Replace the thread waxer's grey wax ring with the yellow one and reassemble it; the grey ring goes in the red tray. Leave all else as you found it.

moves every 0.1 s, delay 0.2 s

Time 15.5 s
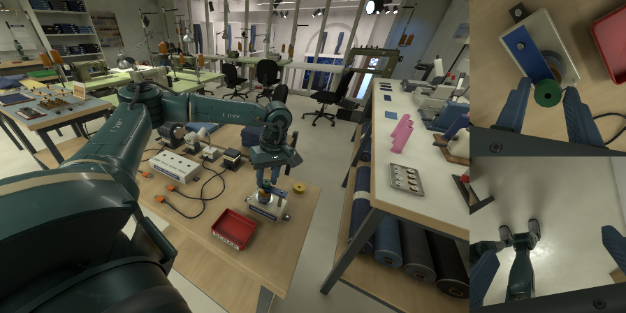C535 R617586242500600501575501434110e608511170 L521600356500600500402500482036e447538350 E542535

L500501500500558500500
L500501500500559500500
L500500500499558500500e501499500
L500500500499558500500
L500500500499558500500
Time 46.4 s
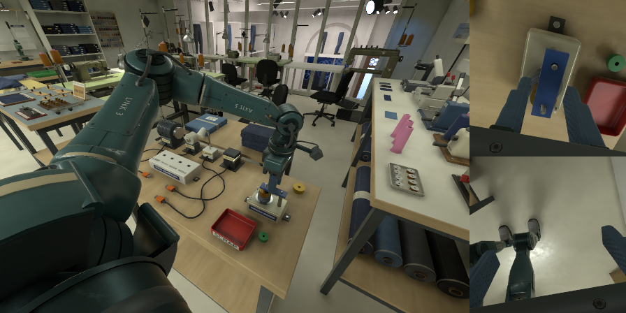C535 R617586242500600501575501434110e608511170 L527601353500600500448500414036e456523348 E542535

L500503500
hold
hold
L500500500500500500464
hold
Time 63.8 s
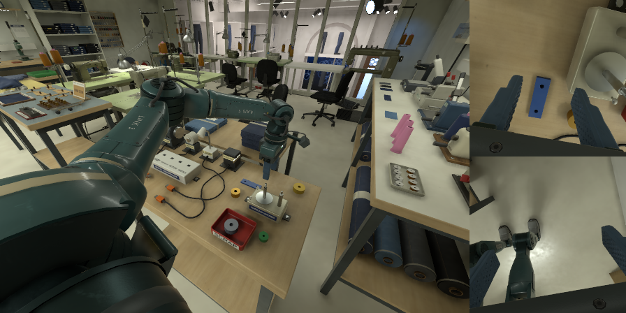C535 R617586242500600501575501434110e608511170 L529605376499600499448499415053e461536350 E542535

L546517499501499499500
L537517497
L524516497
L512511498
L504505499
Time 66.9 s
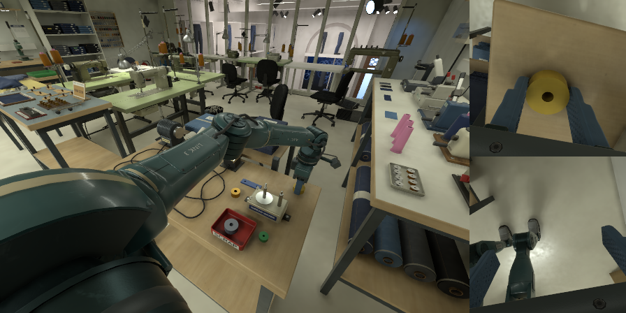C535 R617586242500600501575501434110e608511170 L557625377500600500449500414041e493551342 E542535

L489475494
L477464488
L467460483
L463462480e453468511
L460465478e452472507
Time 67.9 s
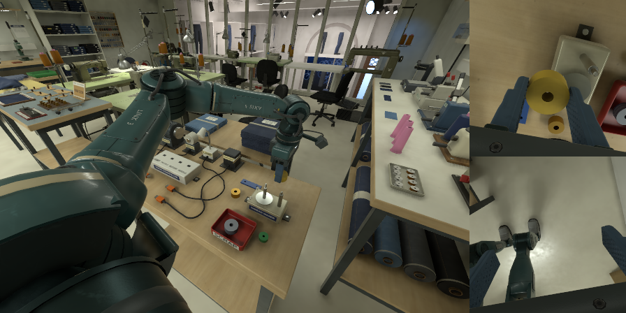C535 R617586242500600501575501434110e608511170 L531597362501600501448501414041e457531350 E542535

L492508495
hold
L499500500
hold
hold
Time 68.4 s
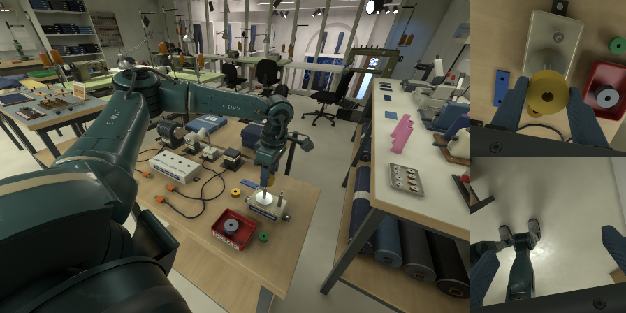C535 R617586242500600501575501434110e608511170 L521596356500600500448500414041e447531349 E542535

L500504500
L500508500
L500512500
L500513501
L499512501
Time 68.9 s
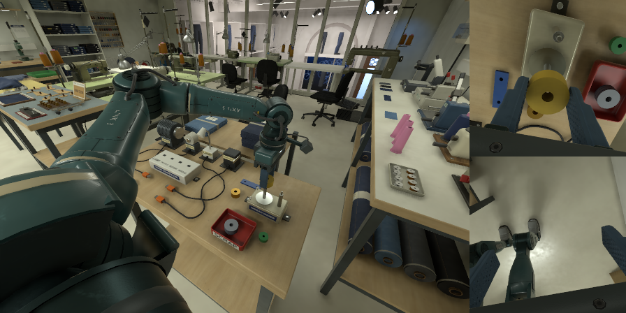C535 R617586242500600501575501434110e608511170 L521598356500600500448500414041e448532349 E542535

L499510500
L500506500
hold
hold
hold
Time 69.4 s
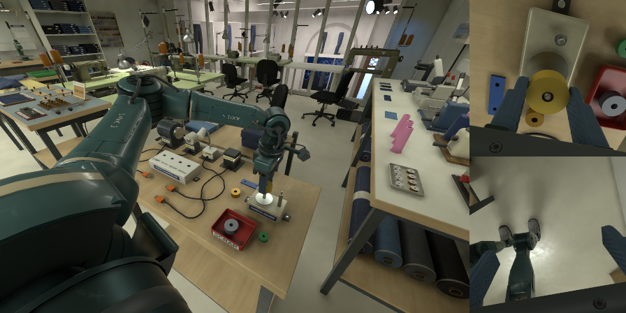C535 R617586242500600501575501434110e608511170 L521604357500600500448500414041e448534349 E542535

L500508500
L500516500
L499522500
L499523500
L500517500
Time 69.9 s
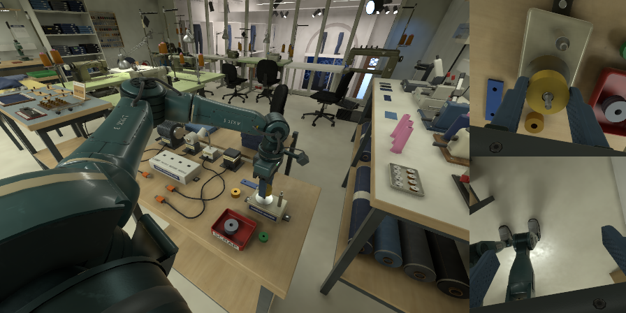C535 R617586242500600501575501434110e608511170 L521608357500600500448500414041e448535350 E542535

L500508500
L500502499
L500501499
hold
hold
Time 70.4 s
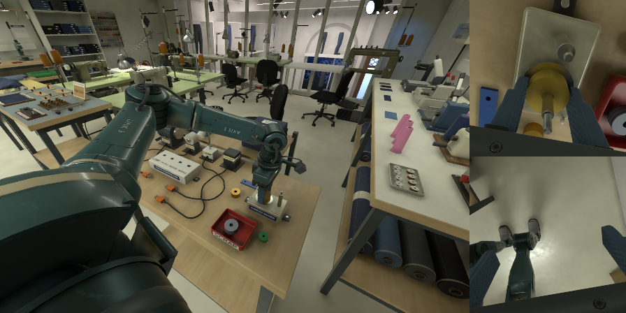C535 R617586242500600501575501434110e608511170 L521614357500600500448500414041e449538350 E542535

L500501500500500500510
hold
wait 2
L500494500e499493499
L500485500
L501471500
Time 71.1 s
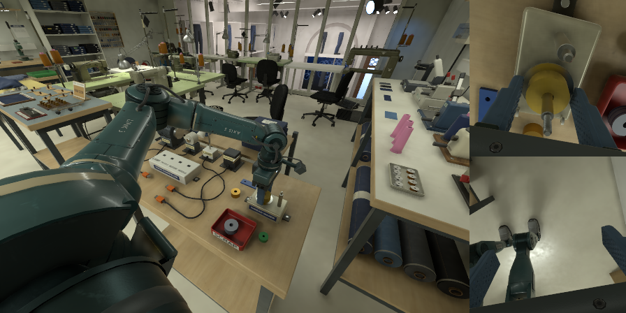C535 R617586242500600501575501434110e608511170 L521614357500600500448500414051e449538350 E542535

L501459500
L492468505500500500495
L478494513
L469516519499500500496
L466525521
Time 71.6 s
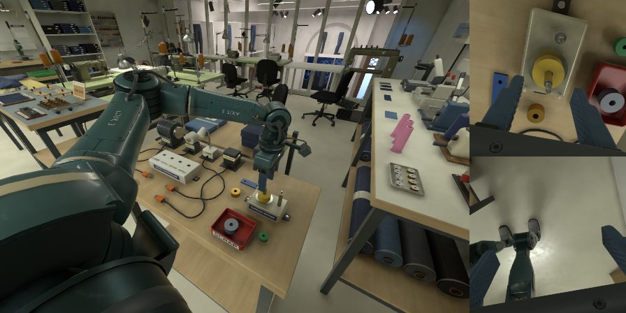C535 R617585242500600501575501434110e608511170 L520599357500600500448501414049e446532349 E542535

L467527520
L470526518
L475522515
L482515511e490503497
L490508506
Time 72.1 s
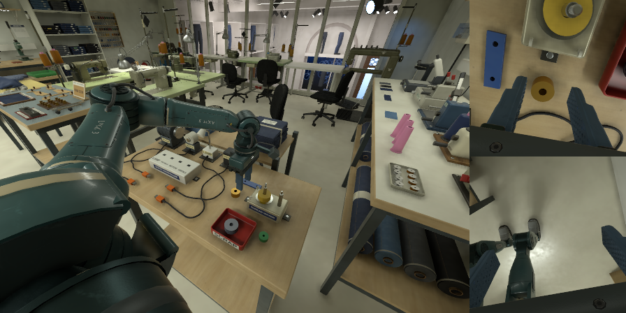C535 R617585242500600501575501434110e608511170 L503611368500600500448500414045e433538347 E542535

hold
hold
hold
hold
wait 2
L501500500
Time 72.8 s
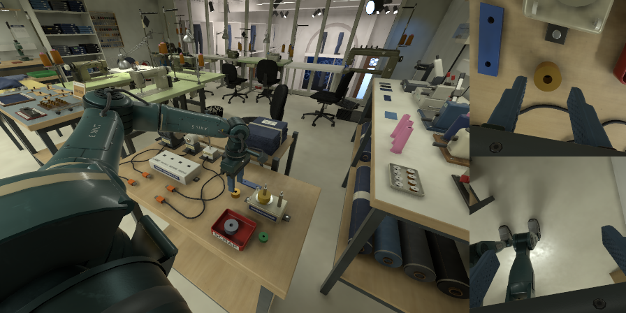C535 R617586242500600501575501434110e608511170 L498616371500600500448500414045e430540346 E542535

hold
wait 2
L500506500
L500514500
L500520500
L500521499
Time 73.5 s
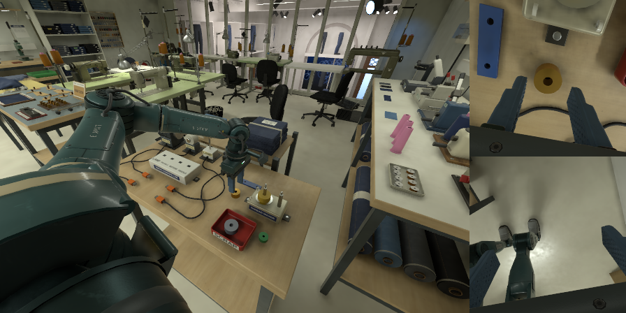C535 R617586242500600501575501434110e608511170 L498618371500600500448500414045e431540346 E542535

L500515499
L500508500
hold
hold
L500500500500500501460
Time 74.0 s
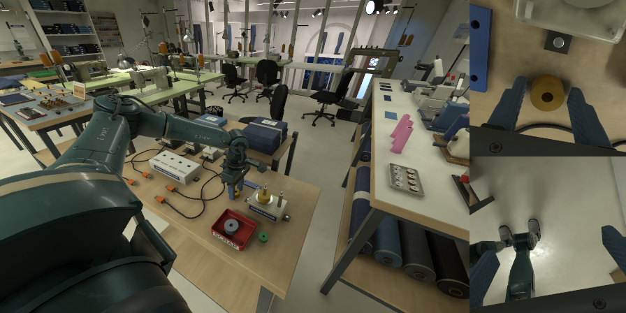C535 R617586242500600501575501434110e608511170 L498626370500600500448500414045e433543347 E542535

L500500500500500501460
L500500500500500500460
hold
L500499500
L500494500
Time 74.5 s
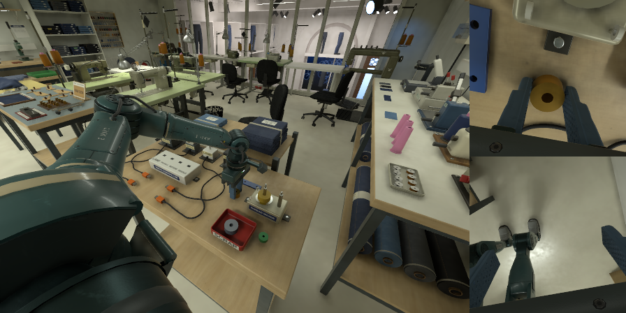C535 R617586242500600501575501434110e608511170 L498626370500600500449500414034e433543347 E542535

L501487500
L507475496
L514466492
L520462488e510485502
L524462485e512482502
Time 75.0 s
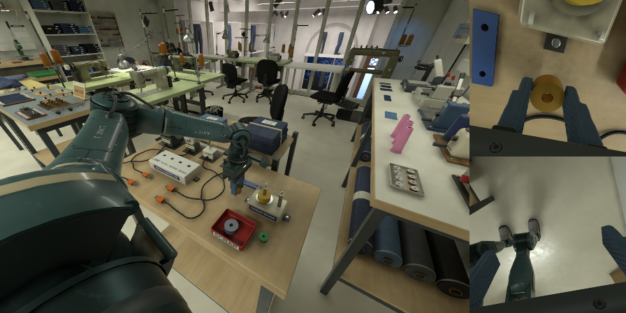C535 R617586242500600501575501434110e608511170 L501616369500600500448500414033e433540346 E542535

L527462484
L528464483
L530471482
L529478482
L521493487
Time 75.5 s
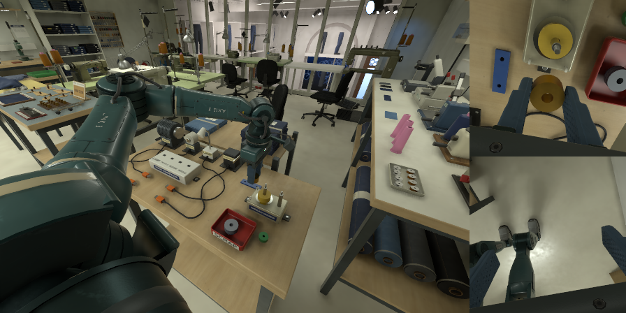C535 R617586242500600501575501434110e608511170 L514598361500600500448500414033e440533348 E542535

L510505494
L503507498
L501503500
hold
hold
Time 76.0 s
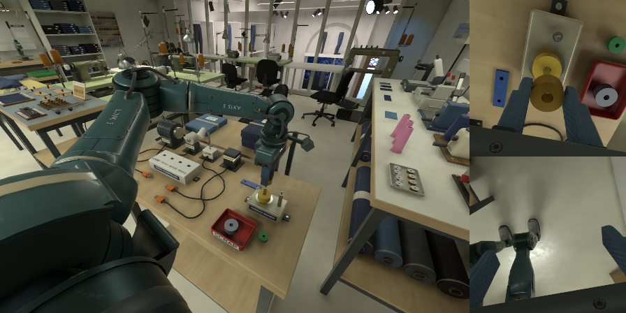C535 R617586242500600501575501434110e608511170 L521596356500600499448499414033e448531349 E542535

L500504500
L500508500
L500511500
L500512500
L500512500
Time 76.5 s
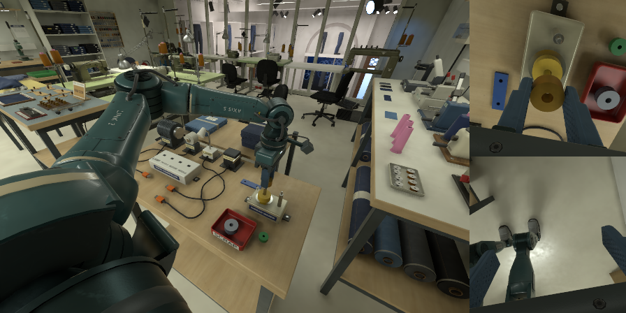C535 R617586242500600501575501434110e608511170 L521599356500600500448500414033e448532349 E542535

L500509500
L500505500
hold
hold
hold
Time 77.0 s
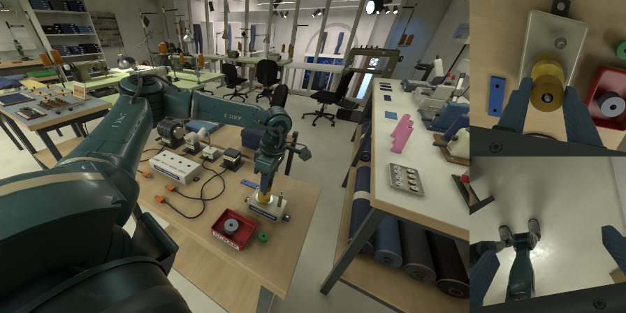C535 R617586242500600501575501434110e608511170 L521603356500600500448499414033e449534349 E542535

L501503500
L501507500
L500511500
L500513500
L500510500
L500506500
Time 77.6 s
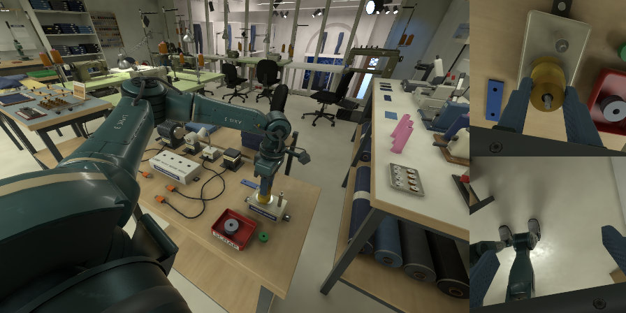C535 R617586242500600501575501434110e608511170 L522608356500600499448499414033e449536350 E542535

L500503499
hold
hold
L500501500500500500510
hold
hold
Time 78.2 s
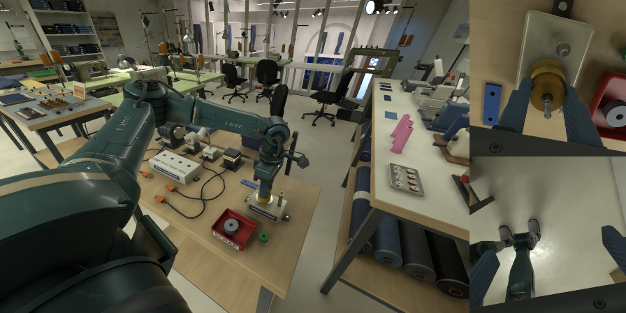C535 R617586242500600501575501434110e608511170 L522609356500600500448500414033e449536350 E542535

hold
L500496500
L500490500e500493499
L501481500
L501471500
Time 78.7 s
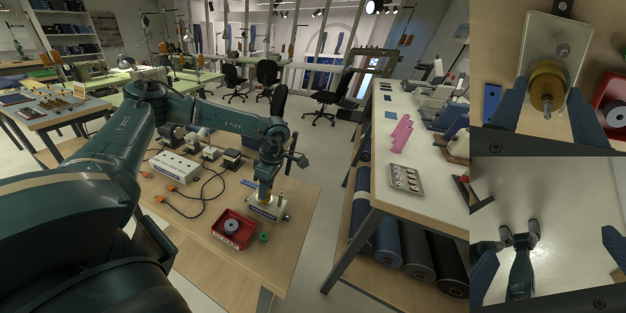C535 R617586242500600501575501434110e608511170 L521609356500600500448500414043e449536350 E542535

L498469507500500500492
L493476518
L489493528
L487513534
L486529534
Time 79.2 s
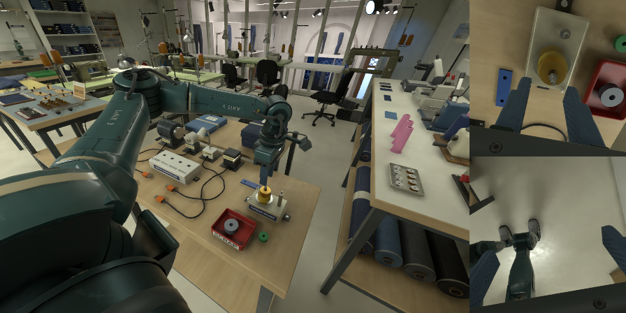C535 R617586242500600501575501434110e608511170 L520596360500600500448500414035e447531349 E542535

L487534532
L488534530
L489533528
L491528523e505508501
L494520515
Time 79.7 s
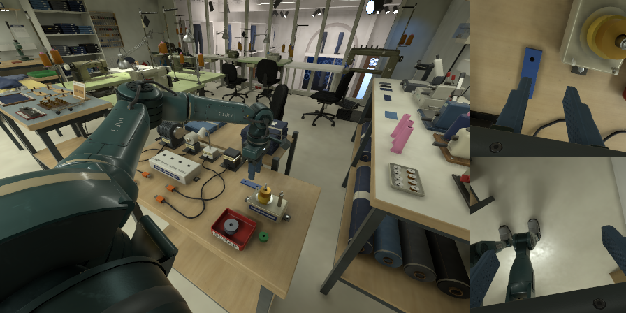C535 R617586242500600501575501434110e608511170 L513609377500600499448499414035e446538350 E542535

L497510508
L499504503
hold
hold
hold
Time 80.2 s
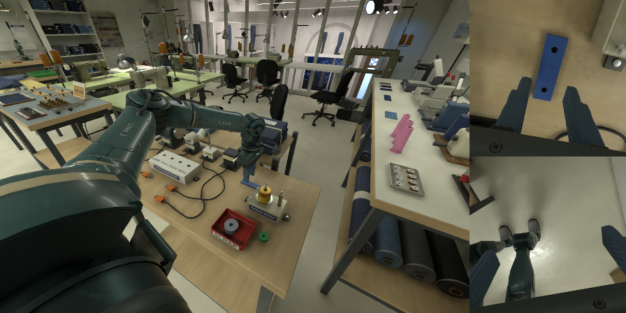C535 R617586242500600501575501434110e608511170 L510618385500600500448500414035e448541350 E542535

L502502499
L504506497
L506511496
L506515497
L504513498
L501508500
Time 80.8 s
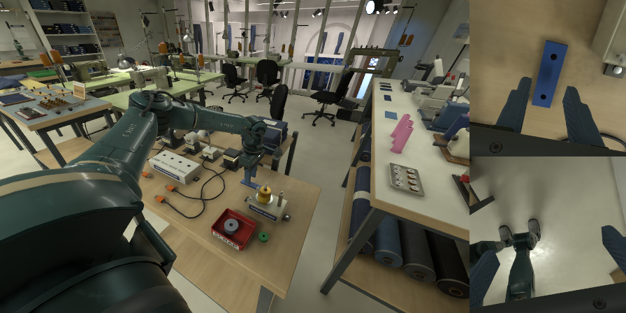C535 R617586242500600501575501434110e608511170 L512621384500600500448500414035e450542350 E542535

L500505500
L500504500
L500503500
hold
hold
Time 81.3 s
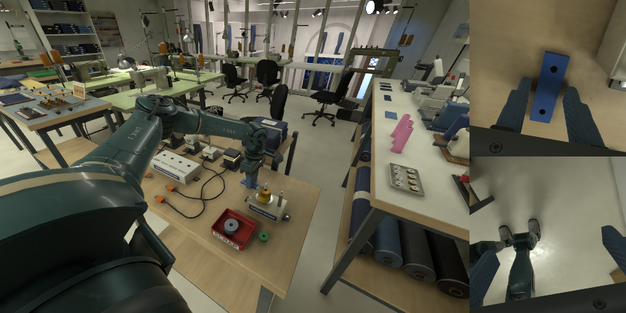C535 R617586242500600501575501434110e608511170 L513626384500600500449500414035e452544351 E542535

L500499500500500500465
hold
hold
hold
L500499500
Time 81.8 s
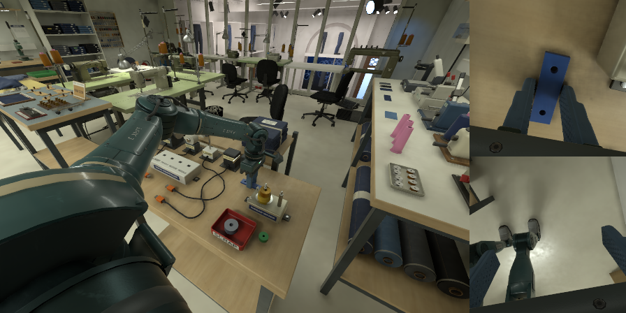C535 R617586242500600501575501434110e608511170 L513626383500600500449500414024e452544351 E542535

L500494500
L500486499
L502472496
L504459491
L509453483
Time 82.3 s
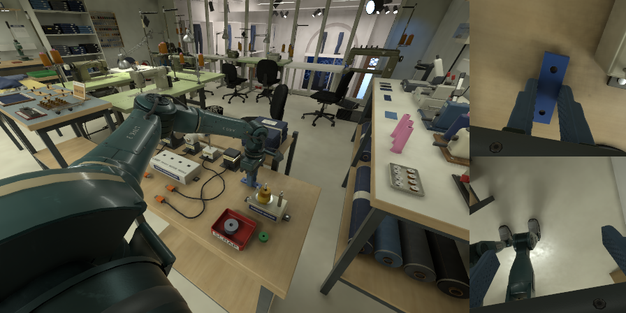C535 R617586242500600501575501434110e608511170 L513622383500600500449500414023e450542350 E542535

L512455474
L516462466
L518468460
L520478456e508484498
L520488456
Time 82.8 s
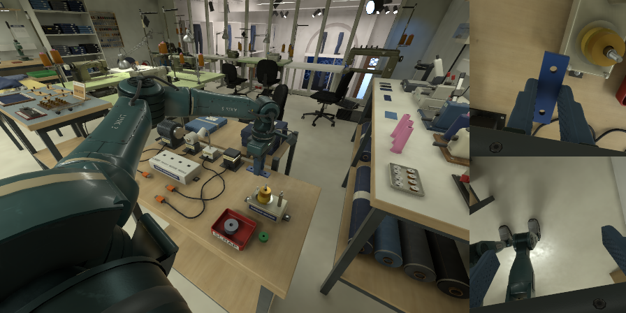C535 R617586242500600501575501434110e608511170 L518600372500600500448500414023e448534349 E542535

L515500468
L509508481
L503508493
hold
L500500500
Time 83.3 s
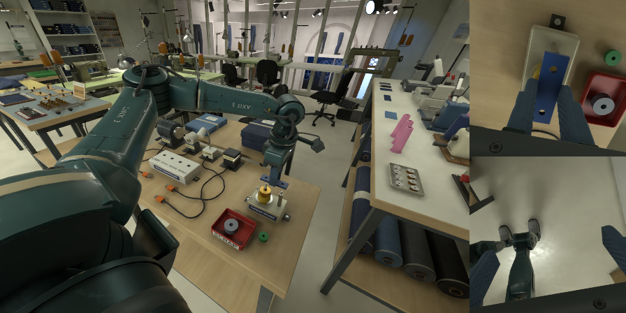C535 R617586242500600501575501434110e608511170 L527596354500600500448500414023e453530349 E542535

hold
L500501500
L500503500
L501505500
L501506500
L500506500
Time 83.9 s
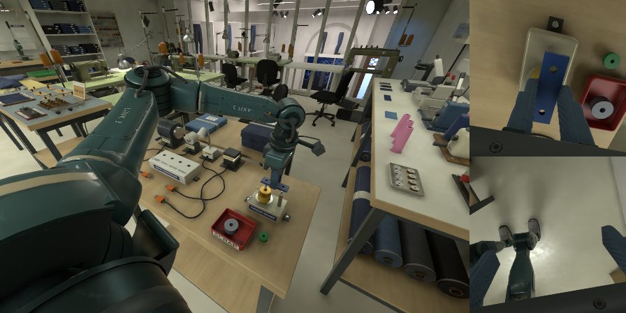C535 R617586242500600501575501434110e608511170 L527597353500600500448499414023e453530349 E542535

L500504500
hold
hold
L499503500
L498502500
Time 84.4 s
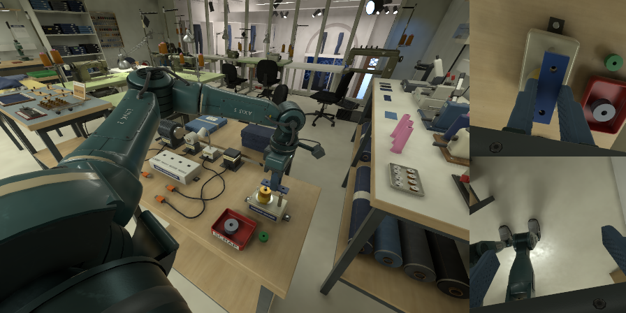C535 R617586242500600501575501434110e608511170 L527599353499600500448500414023e454531350 E542535

hold
L500501499
L501500498
L502500499
hold
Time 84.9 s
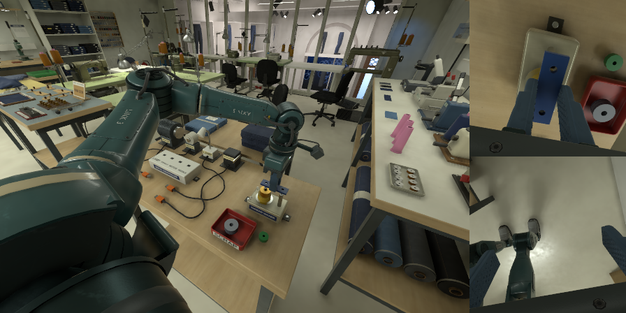C535 R617586242500600501575501434110e608511170 L527599353500600500448500414023e454531349 E542535

L503500500
L502499501
L502499501
L501499501
hold
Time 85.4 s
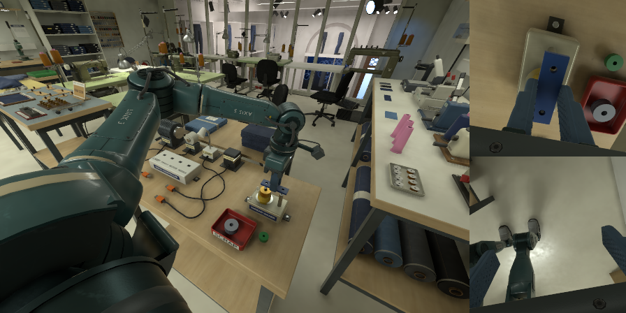C535 R617586242500600501575501434110e608511170 L527599353499600500448499414023e454531349 E542535

L500500500
hold
L501500499
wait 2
L501503499
L501507499
L501509499
L501510499
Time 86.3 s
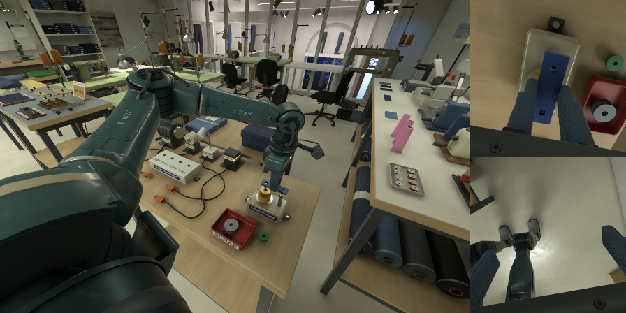C535 R617586242500600501575501434110e608511170 L527600353499600500448500414023e454531350 E542535

L501510499
hold
L501502500
hold
L501502500500501499510
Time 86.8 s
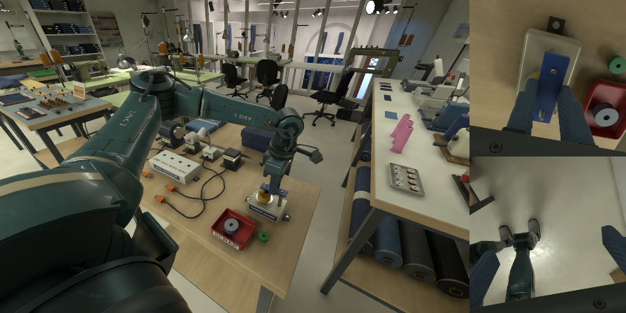C535 R617586242500600501575501434110e608511170 L527603353499600500449499414023e454532350 E542535

hold
hold
hold
L500498500
L500490500
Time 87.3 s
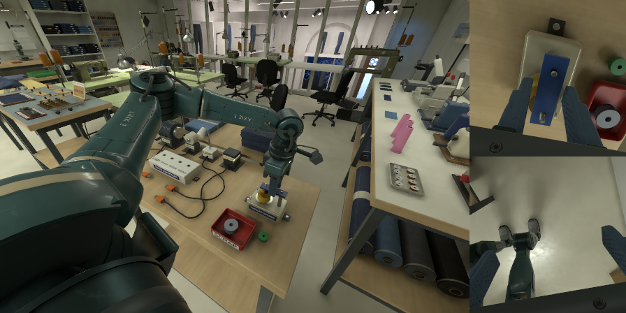C535 R617586242500600501575501434110e608511170 L527603353500600500448500415033e454533350 E542535

L500481498500499500505
L495479485
L490485471
L487505463
L486526461e493505501
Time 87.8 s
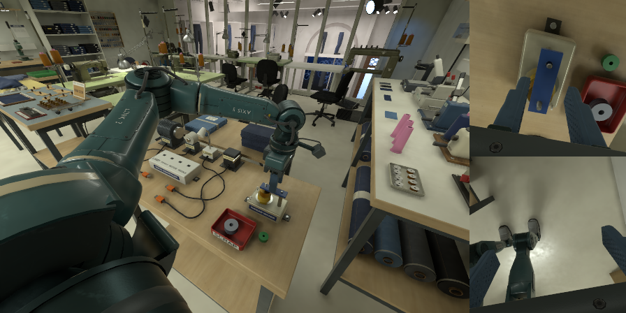C535 R617586242500600501575501434110e608511170 L526597350500600500448500414038e452530349 E542535

L486538462e498509502
L488539466e504511502
L491532475e506513502
L495522485e504511502
L498511494e502505501
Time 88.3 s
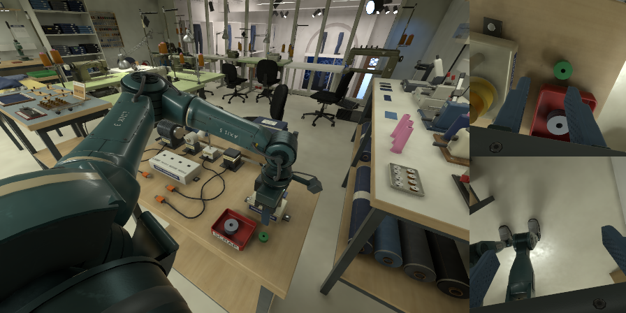C535 R617586242500600501575501434110e608511170 L519609331500600500449500414038e451533350 E542535

L499504498
hold
hold
L500507501e496523501
Re500500500 L500514501500499500500e489544501
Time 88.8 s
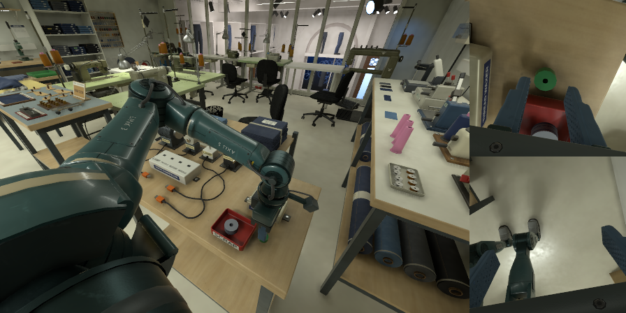C535 R617586242500600501575501434110e608511170 L518616326500600500449500414038e452536350 E542535

L498520501500498500500e491545499
L498522501500498500500e494531498
L499516500
L500508500
hold
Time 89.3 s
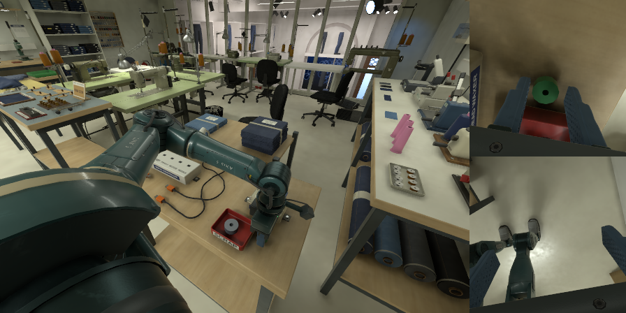C535 R617586242500600501575501434110e608511170 L518624327499600500451500413038e449552350 E542535

hold
L501500500500500500462
hold
L500500500
hold
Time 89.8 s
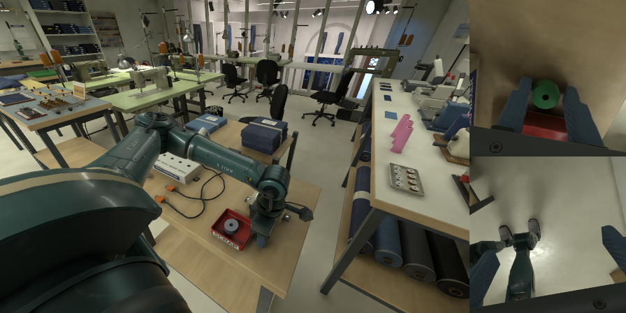C535 R617586242500600501575501434110e608511170 L518625327500600500451500413030e449554350 E542535

L500499500
L500494500
L500488500
L501483502500497500500e493516497
L502479505500494500500e490538493
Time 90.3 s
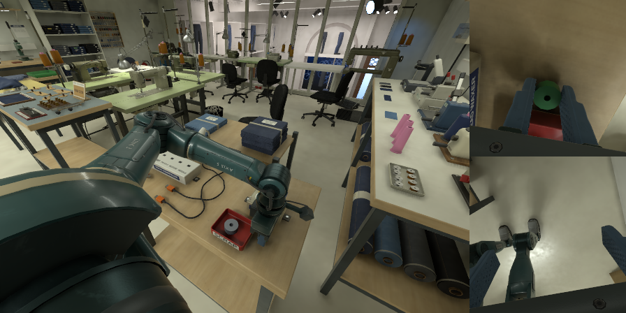C535 R617586242500600501575501434110e608511170 L518623327500600500451500413027e449553350 E542535

L501479506500493500500e493547489
L501476510500491500500e499546487
L502469519500488500500e509543486
L503465529500485501500e516533489
L503471532500487501500e515513496
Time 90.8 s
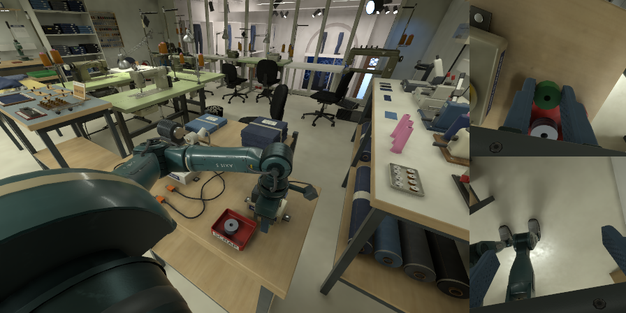C535 R617586242500600501575501434110e608511170 L518611331500600500462500407027e446570346 E542535

L502485520500492500500e506500501
hold
hold
L500500500
hold
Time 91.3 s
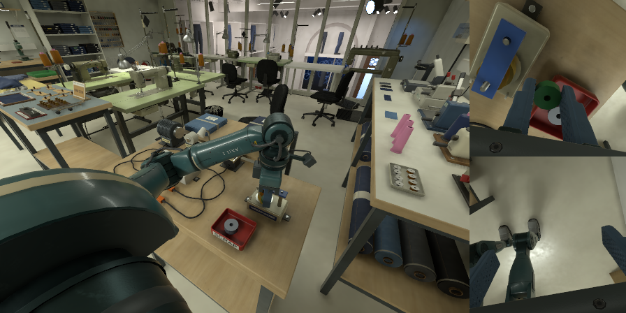C535 R617586242500600501575501434110e608511170 L519601341500600500477500403027e451577344 E542535

hold
L500494505500501500500
L501488513500502500500e500485506
L503484526500503500500e499473510
L504485536500503500500e499468511
L503493531500502500500e498474508
L502502520501501500500e497484504
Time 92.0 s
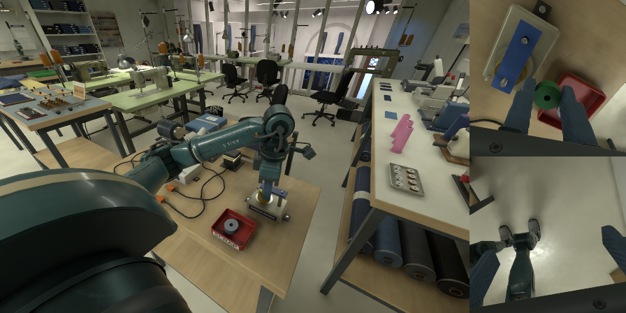C535 R617586242500600501575501434110e608511170 L520597347500600500474500403027e451571346 E542535

L501504509501501500500e497494501
Le498499500
L500501500
hold
hold
